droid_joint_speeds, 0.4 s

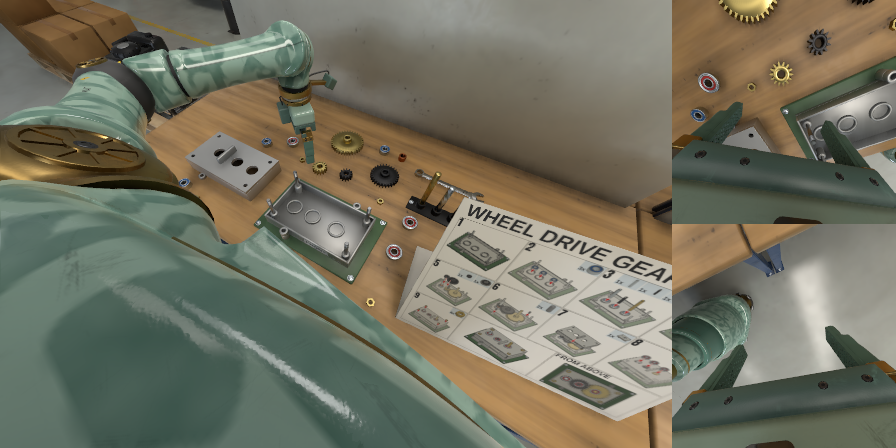R joints 169 38 108 132 30 10 -111, 121 -527 129, 0 -1 -100, 1 -100 1, 110. L joints 53 72 -50 106 115 -112 35, 420 418 130, 0 0 -100, -51 -86 0, 110. Torso joints 369. Base. Head 40 60. Camera 106 43 539, 38 32 -87, 64 -77 0

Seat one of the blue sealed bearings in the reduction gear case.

[0.00, 0.00, 0.00, 0.00, 0.00, 0.00, 0.00, 0.00, -0.18, 0.06, 0.14, -0.54, -0.12, 0.23, -1.03, 0.36, 0.000, 0.000, 0.000, 0.000, 0.00, 0.00]
